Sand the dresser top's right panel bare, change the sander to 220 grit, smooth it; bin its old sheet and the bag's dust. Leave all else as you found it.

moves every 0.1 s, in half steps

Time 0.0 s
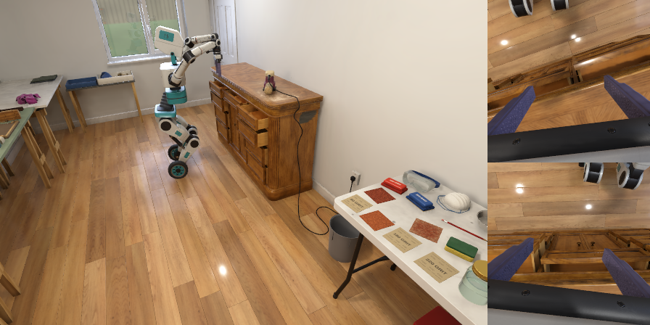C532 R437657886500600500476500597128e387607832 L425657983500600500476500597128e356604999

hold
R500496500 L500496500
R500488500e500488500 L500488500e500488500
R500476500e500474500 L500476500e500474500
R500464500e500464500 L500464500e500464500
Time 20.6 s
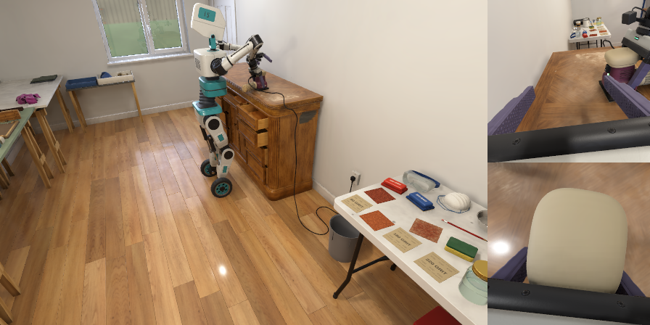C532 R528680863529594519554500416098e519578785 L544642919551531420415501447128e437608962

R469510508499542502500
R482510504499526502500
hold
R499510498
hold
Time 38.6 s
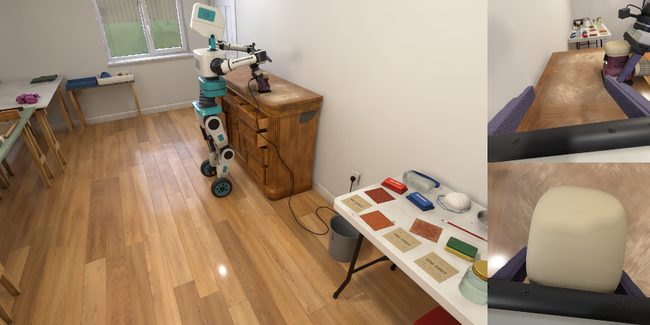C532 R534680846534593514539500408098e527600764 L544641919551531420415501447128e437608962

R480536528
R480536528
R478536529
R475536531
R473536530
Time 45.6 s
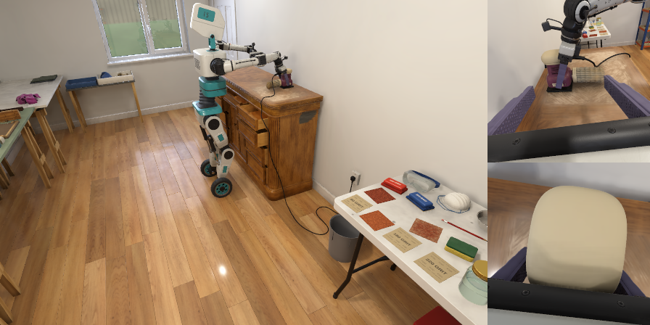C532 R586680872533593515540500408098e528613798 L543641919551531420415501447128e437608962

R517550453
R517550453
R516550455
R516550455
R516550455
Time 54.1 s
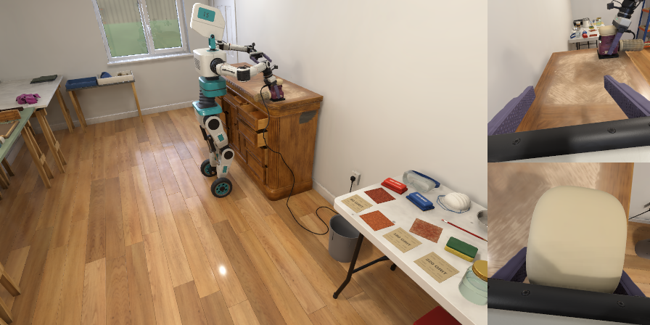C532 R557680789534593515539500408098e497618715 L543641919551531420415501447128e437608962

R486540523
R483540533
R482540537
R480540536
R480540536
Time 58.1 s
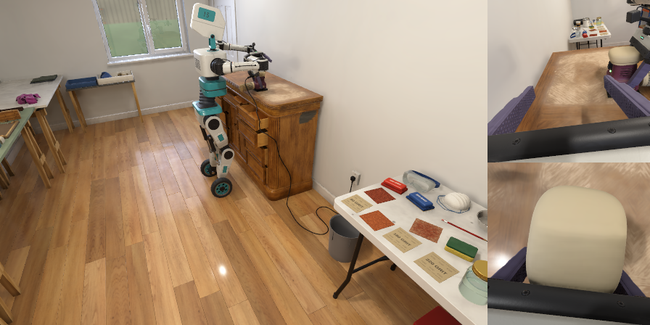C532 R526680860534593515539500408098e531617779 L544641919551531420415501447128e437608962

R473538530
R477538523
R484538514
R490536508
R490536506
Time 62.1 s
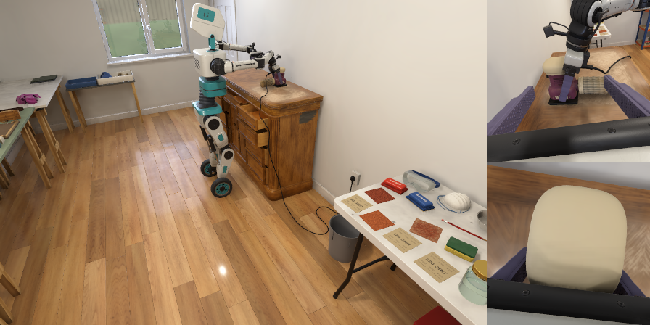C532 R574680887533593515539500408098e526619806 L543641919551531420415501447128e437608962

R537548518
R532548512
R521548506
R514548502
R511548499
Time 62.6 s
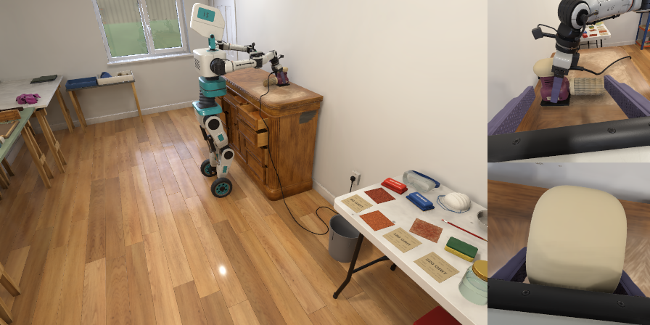C532 R580680890533593515540500408098e522619815 L543641919551531420415501447128e437608962

R509550498
hold
hold
hold
hold
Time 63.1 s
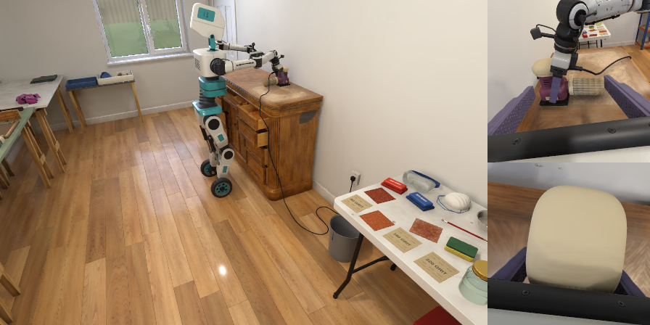C532 R581680891534593515539500408098e521619816 L543641919551531420415501447128e437608962

hold
R500548492
R500548485
R502548476
R508548463
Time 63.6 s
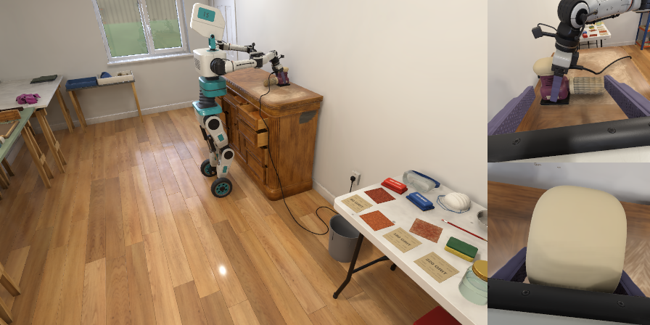C532 R581680889533593515540500408098e522619814 L543641919551531420415501447128e437608962

R512548454
R514548448
R514548448
R514548446
R514548448
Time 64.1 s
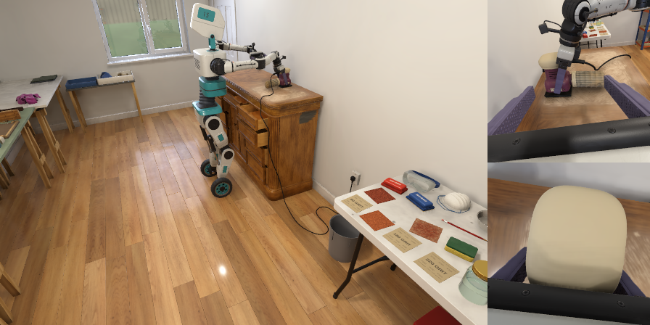C532 R584680879533593515540500408098e527619803 L543641919551531420415501447128e437608962

R515548452
R516548455
R516550455
R517550453
R517550453
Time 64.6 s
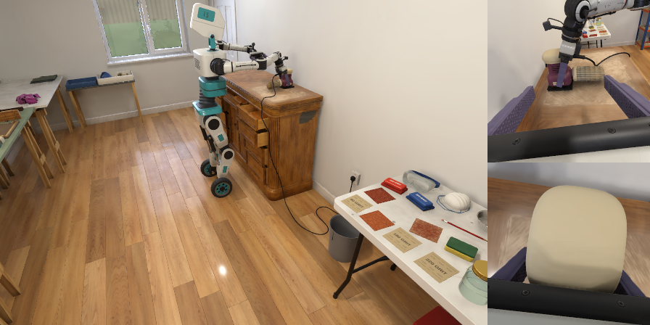C532 R587680870533593515540500408098e529620795 L543641919551531420415501447128e437608962

R518550453
R518550455
R517550453
R517550453
R517550453
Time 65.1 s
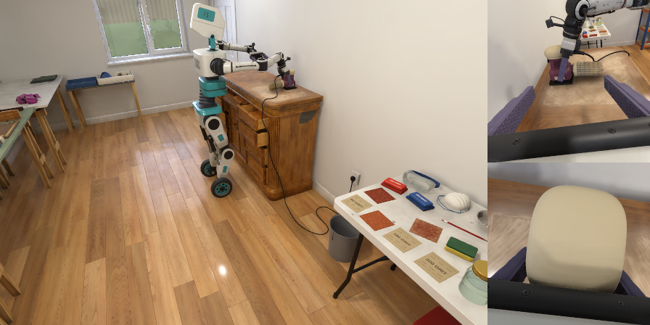C532 R591680862533593515540500408098e530620788 L543641919551531420415501447128e437608962

R517550453
R515550452
R515550452
R517550453
R517550453
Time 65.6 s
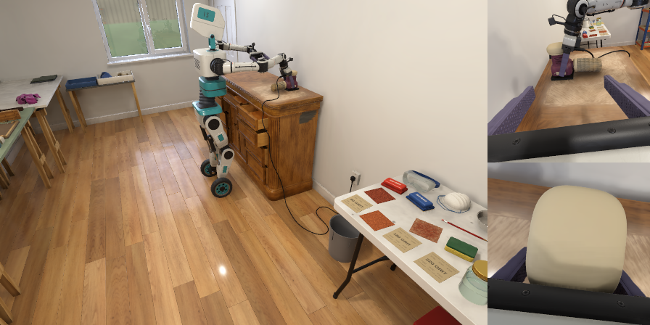C532 R595680853533593515540500408098e531620782 L543641919551531420415501447128e437608962

R517552453
R515552452
R515552452
R515552452
R515552452
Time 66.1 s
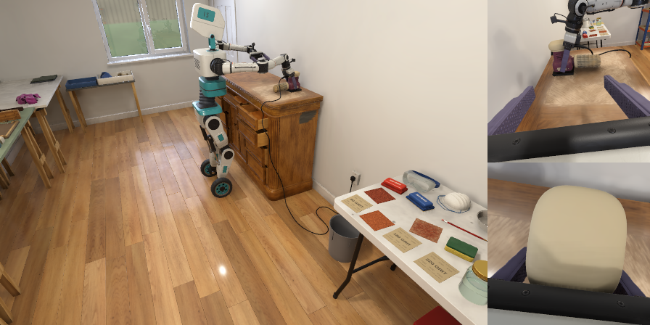C532 R599680845534593515540500408098e531620776 L543641919551531420415501447128e437608962

R515552450
R515552450
R515552452
R515552452
R515552450
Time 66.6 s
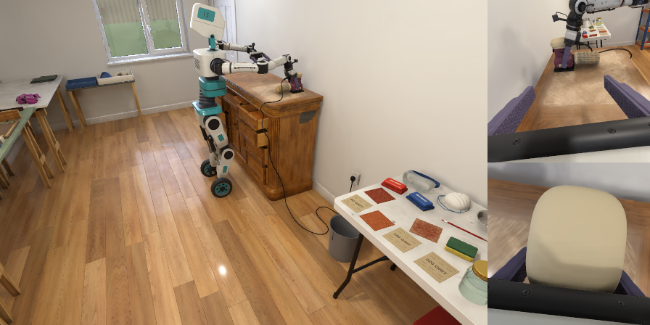C532 R603680837534593515540500408098e530621771 L543641919551531420415501447128e437608962

R515552450
R515552450
R515552452
R515552450
R518552449
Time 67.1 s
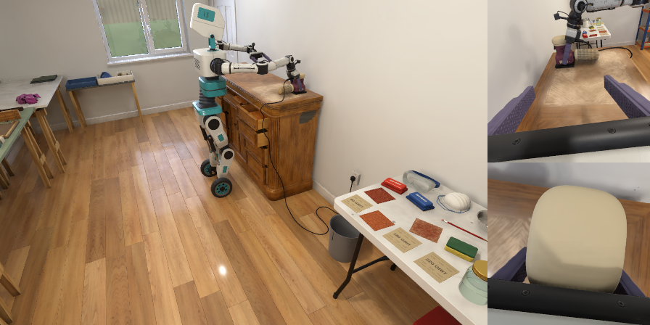C532 R607680828534593515540500408098e530621767 L543641919551531420415501447128e437608962

R520552447
R522554448
R522554448
R522554448
R520554449
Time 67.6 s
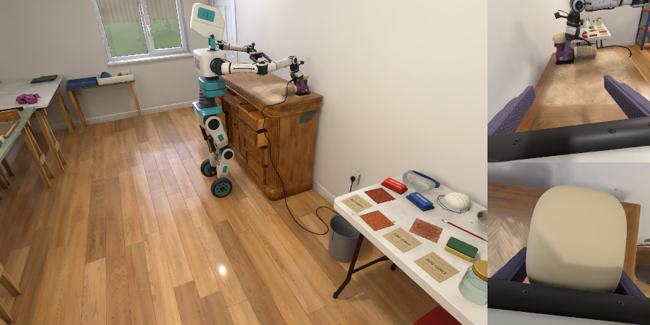C532 R612680819534593515540500408098e530621765 L543641919551531420415501447128e437608962

R513554458
R509554467
R505552472
R506552470
R506552469
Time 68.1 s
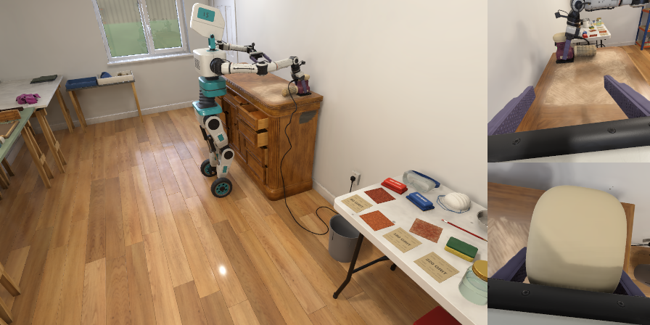C532 R614680817533593515540501408098e529621765 L543641919551531420415501447128e437608962

hold
hold
hold
R504552470
R501554471
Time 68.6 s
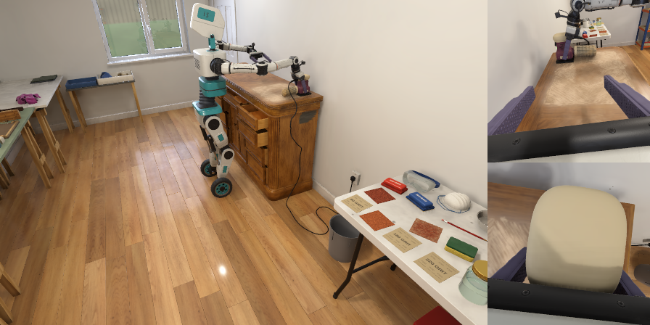C532 R614680817534593515540501408098e529621765 L543641919551531420415501447128e437608962

R494554469
R482554466
R468554463
R461554461
R458552462
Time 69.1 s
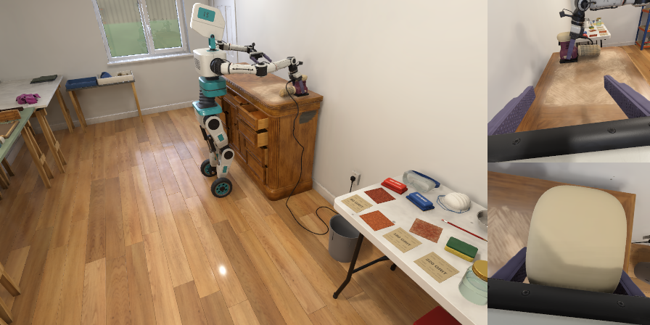C532 R607680814534593515540500408098e528621757 L543641919551531419415501447128e437608962

R457554466
R457554468
R457554468
R461554469
R461552469
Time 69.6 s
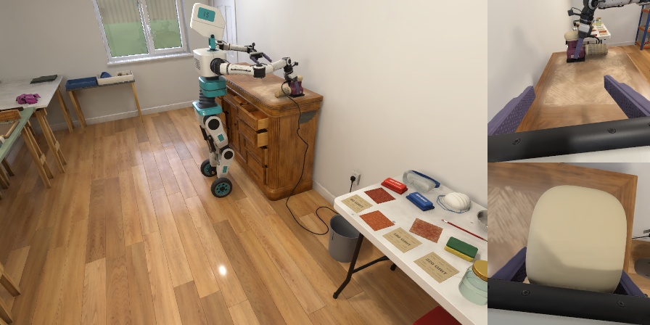C532 R598680810534593515540500408098e524622747 L543641919551531420415501447128e437608962

R461552469
R461552469
R461552469
R461552469
R461552469
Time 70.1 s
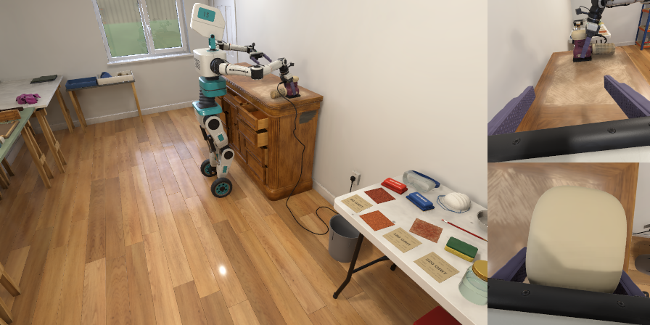C532 R589680806534593515540500408098e520622739 L543642919551531420415501447128e437608962

R461550469
R459550468
R459550468
R461550469
R461550469
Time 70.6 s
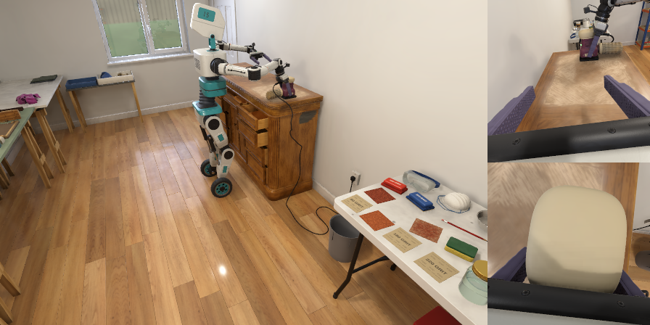C532 R580680802534593515540500408098e515622732 L543642919551531420415501447128e437608962

R461548469
R459548468
R459548468
R458548472
R459548475
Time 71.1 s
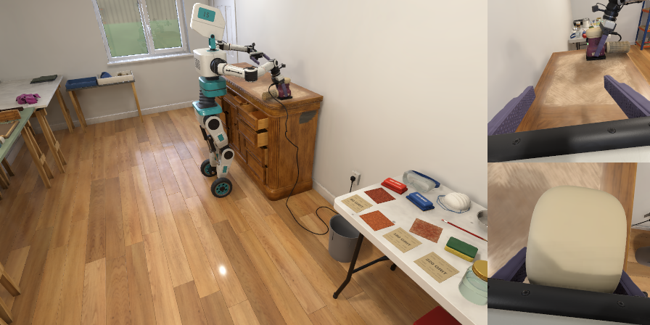C532 R572680797534593515539500408098e509621725 L544641919551531420415501447128e437608962

R458546472
R454546469
R455546467
R455546467
R455544467
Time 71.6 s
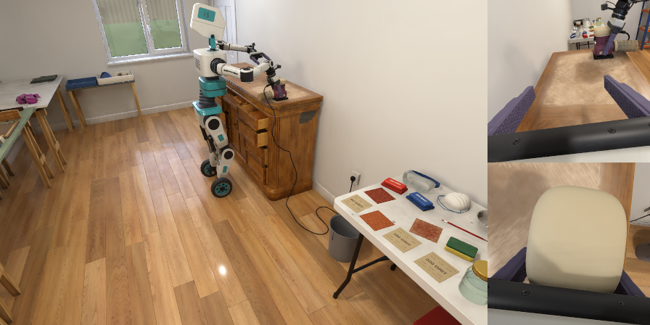C532 R562680792534593515539500408098e502621718 L544642919551531420415501447128e437608962

R458544470
R467544477
R475544483
R481542487
R483542487
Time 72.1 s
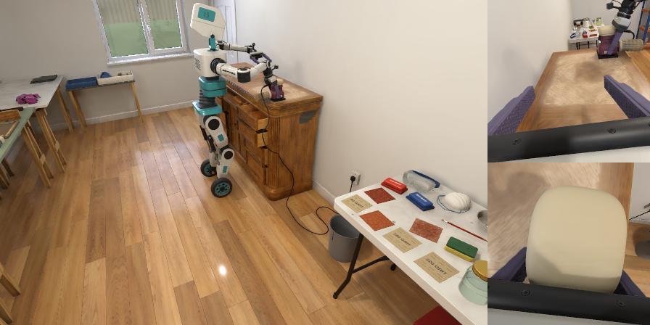C532 R558680789534593515539500408098e497620715 L544642919551531420415501447128e437608962

R485542488
hold
hold
hold
hold
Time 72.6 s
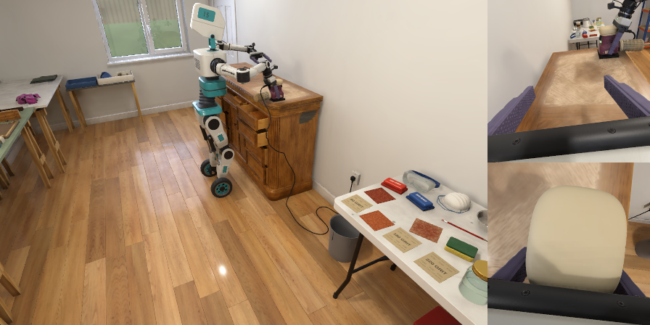C532 R557680789534593515539500408098e496620714 L543641919551531420415501447128e437608962

hold
R495542497
R495542503
R493540513
R487540526
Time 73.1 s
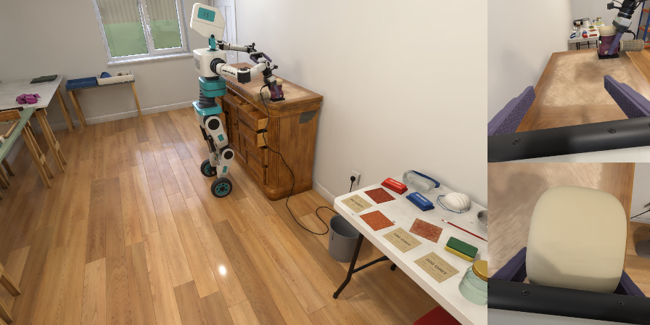C532 R557680790534593514539500408098e497620715 L544641919551531420415501447128e437608962

R483540535
R482540539
R482538539
R480538538
R480540536
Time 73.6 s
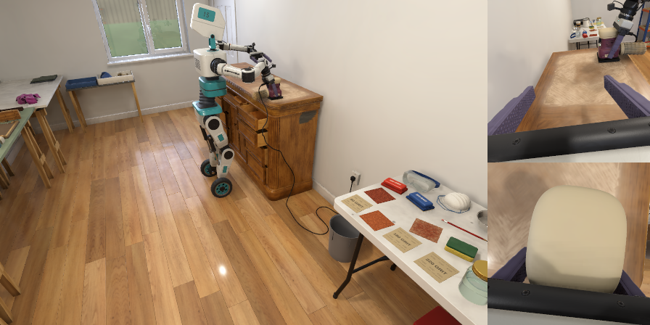C532 R554680801534593514539500408098e504622720 L544641919551531420415501447128e437608962

R479540534
R477540531
R478540529
R478540529
R477538531
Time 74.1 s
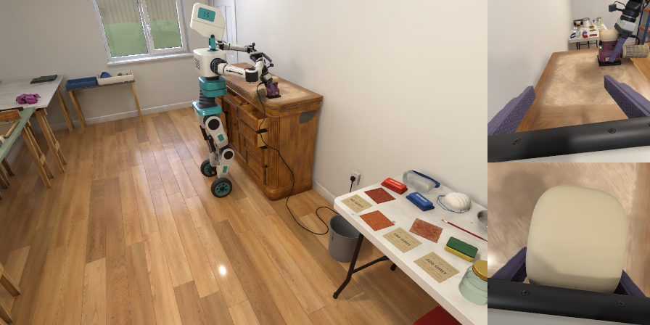C532 R550680810534593514539500408098e510623726 L544641919551531420415501447128e437608962

R477538531
R477538531
R477538531
R478538529
R478538529
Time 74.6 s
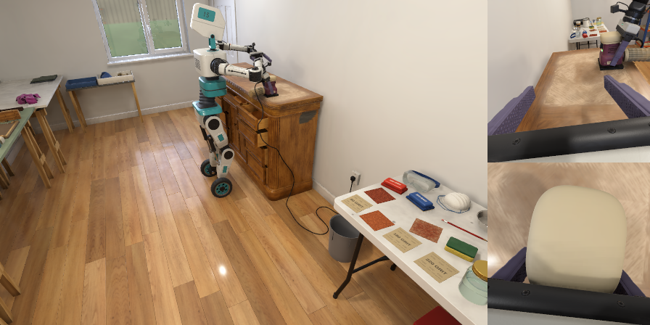C532 R546680818534593514539500408098e516624733 L544641919551531420415501447128e437608962

R478538529
R477538531
R477538531
R478538529
R478538529
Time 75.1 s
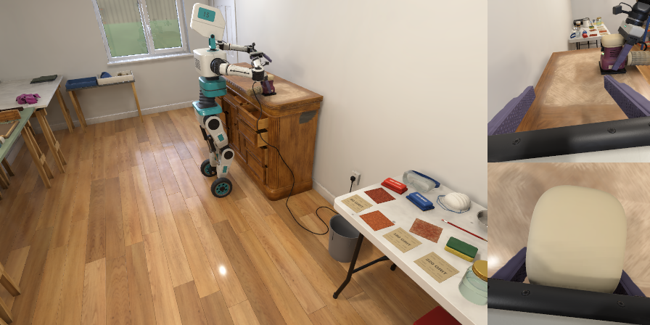C532 R542680827534593514539500408098e521625742 L544641919551531420415501447128e437608962

R478538529
R478538529
R480538530
R480538530
R478538529
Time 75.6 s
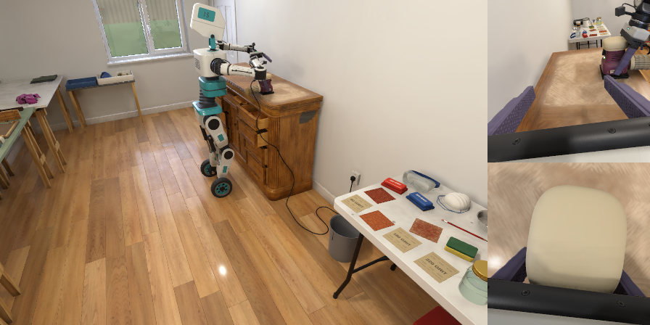C532 R539680835534593514539500408098e525626751 L544641919551531420415501447128e437608962

R478538529
R480538530
R479538532
R477536531
R478536529
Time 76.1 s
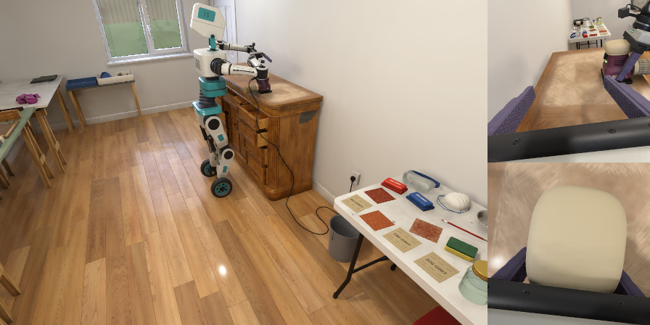C532 R535680844534593515539500408098e528627761 L544641919551531420415501447128e437608962

R480536530
R480538530
R480536530
R480538530
R477536531
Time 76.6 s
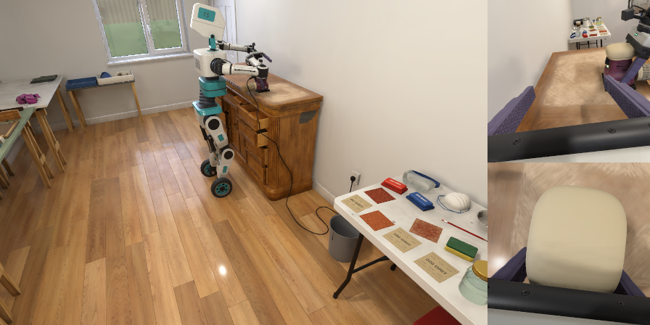C532 R531680852534593515539500408098e530627771 L544641919551531420415501447128e437608962

R473536532
R472536534
R472538534
R471538532
R473538530
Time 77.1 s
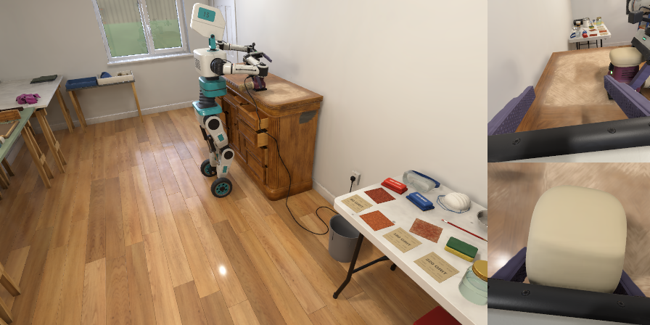C532 R525680862534593515539500408098e530628782 L544641919551531420415501447128e437608962

R480538522
R486536513
R490536508
R490538508
hold
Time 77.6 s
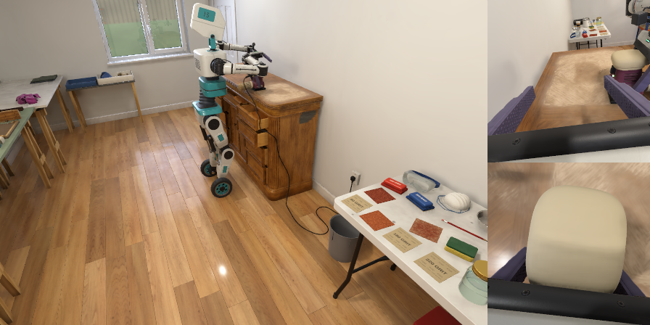C532 R523680865534593515539500408098e530628787 L544641919551531420415501447128e437608962

hold
hold
hold
R499536498
R504536499
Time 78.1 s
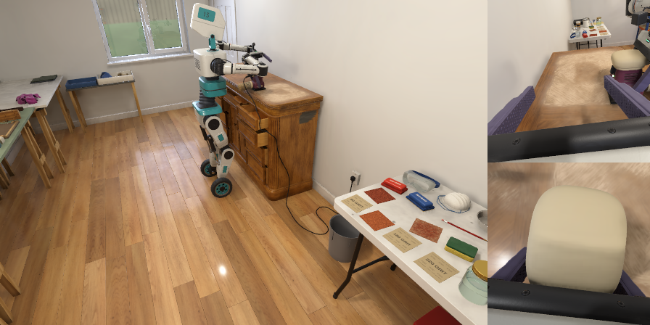C532 R523680865534593515539500408098e530628787 L544641919551531420415501447128e437608962

R516536502
R528536505
R534536505
R540538506
R544538505
